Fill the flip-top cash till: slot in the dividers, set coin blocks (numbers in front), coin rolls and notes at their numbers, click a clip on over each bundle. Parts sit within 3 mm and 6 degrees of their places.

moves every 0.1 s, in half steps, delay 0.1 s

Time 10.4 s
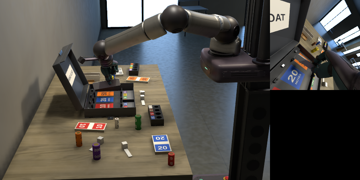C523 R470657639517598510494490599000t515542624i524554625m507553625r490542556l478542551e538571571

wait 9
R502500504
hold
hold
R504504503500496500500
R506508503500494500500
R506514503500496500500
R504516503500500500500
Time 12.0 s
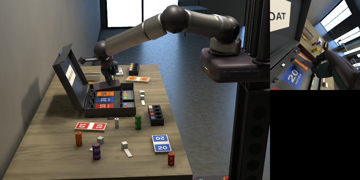C523 R470658640517598511492491599000t515542624i524554625m507553625r490542556l478542551e538571571

R502522504
R502524504
R502522502498500502500
R502518502499500506500
R504514503499498512500
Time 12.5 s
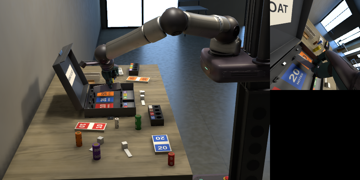C523 R470662640517598511492491599000t515542624i524554625m507553625r490542556l478542551e537573571

R507514505498496516500
R509516505498496520500
R508518503498498520500
R508526503500500518500
R508528503500502514500
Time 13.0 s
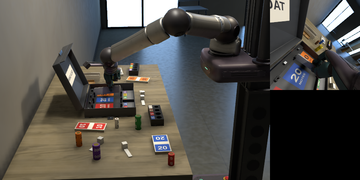C523 R471666640506599510491491599000t515542624i524554625m507553625r490542556l478542551e540574568

R506522503
hold
hold
hold
Rt505533482i496482491m498482489
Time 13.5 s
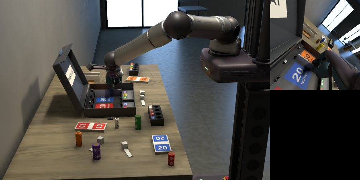C523 R471670640500600510493490599000t515542624i524553625m507553625r490542556l478542551e541576567

R500498502t501512496i498494498m499494497
Rt500499500i501501500m500501500
Rt501497500i503503500m501503500
R502500502t500496499i501505500m501505500
Rt500492500i501508500m500507500r500500503l500498504
